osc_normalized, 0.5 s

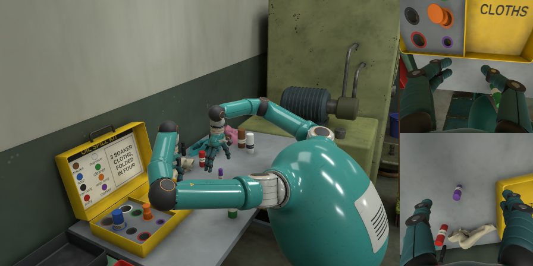R 439 20 990, 0 0 -100, 0 100 0, 126, tips 0 -75 146, 12 74 147, -12 74 147. L 419 321 1008, -5 6 -100, 17 -98 -7, 54, tips 0 36 146, 12 -34 147, -12 -35 147. Base. Camera -382 1005 1643, 64 -68 -37, -74 -67 -6

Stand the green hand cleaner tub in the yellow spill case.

[0.000, 0.000, 0.000, 0.000, 0.000, 0.000, -1.00, 0.000, 0.000, 0.000, 0.000, 0.000, 0.000, 0.000, 0.000, 0.000, -0.361, -0.392, 0.015, -0.050, 0.070, 0.001, 0.07, 0.000, 0.011, 0.000, 0.000, -0.011, 0.000, 0.000, -0.011, 0.000, 0.000, 0.000, 0.000]
